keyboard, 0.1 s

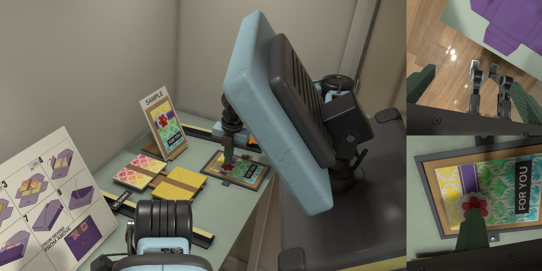R 128 755 1072, 0 100 1, 94 1 -35, 0. L -27 587 383, 0 100 0, 15 0 99, 110. Base. Camera 795, 3 53 85, 100 -6 0

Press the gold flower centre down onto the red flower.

-
